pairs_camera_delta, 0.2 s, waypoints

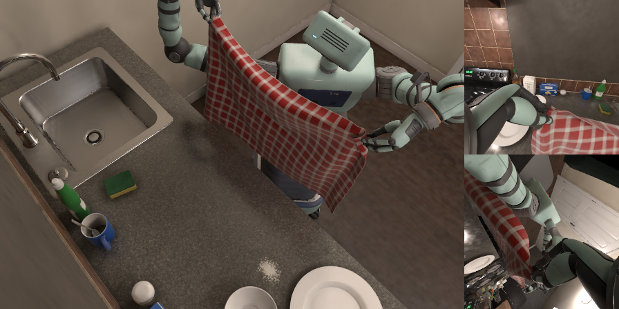R -56 -386 1069, 28 92 -29, 85 -10 51, 0, tips 13 28 105, 18 38 104, 5 39 106. L 316 -35 865, -67 11 73, 37 -81 46, 0, tips 13 -32 106, 18 -44 106, 4 -43 108. Camera 1159, 2 -51 -86

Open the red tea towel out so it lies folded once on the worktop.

R: position x=+3 y=+13 z=+30 rotation rx=+0.0 ry=+0.0 rz=-0.1 thumb thumb_x=+1 thumb_y=+15 thumb_z=-5 index index_x=-1 index_y=-7 index_z=-3 middle middle_x=-1 middle_y=-6 middle_z=-3 | L: position x=+4 y=+14 z=+30 rotation rx=+0.1 ry=+0.0 rz=+0.1 grip=+1 thumb thumb_x=+1 thumb_y=-21 thumb_z=-7 index index_x=-1 index_y=+11 index_z=-4 middle middle_x=+0 middle_y=+10 middle_z=-5
